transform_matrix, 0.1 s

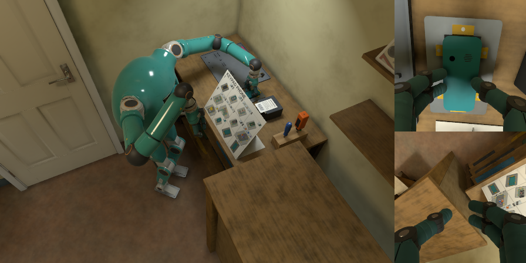R 391 -256 1236, 26 2 -97, -23 97 -4, 22, tips 0 -20 145, 12 19 146, -12 19 147. L 487 381 861, 0 1 -100, 74 -67 -1, 33, tips 0 24 145, 12 -27 146, -12 -26 146. Base. Camera 669 -943 2275, -23 53 -82, 93 35 -3
right matrix: -0.937 -0.232 0.259 0.391 -0.235 0.972 0.021 -0.256 -0.257 -0.042 -0.966 1.236; gripper: 0.022; thumb: 0.000 -0.020 0.145; index: 0.012 0.019 0.146; middle: -0.012 0.019 0.147
left matrix: 0.673 0.740 -0.003 0.487 0.740 -0.673 0.007 0.381 0.003 -0.007 -1.000 0.861; gripper: 0.033; thumb: 0.000 0.024 0.145; index: 0.012 -0.027 0.146; middle: -0.012 -0.026 0.146
base: 0.000 0.000 0.000

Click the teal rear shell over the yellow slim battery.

right matrix: -0.937 -0.232 0.260 0.391 -0.235 0.972 0.021 -0.256 -0.257 -0.042 -0.965 1.236; thumb: 0.000 -0.020 0.146
left matrix: 0.673 0.740 -0.002 0.487 0.740 -0.673 0.006 0.381 0.004 -0.005 -1.000 0.861; gripper: 0.030; thumb: 0.000 0.025 0.145; index: 0.012 -0.026 0.146; middle: -0.012 -0.024 0.146
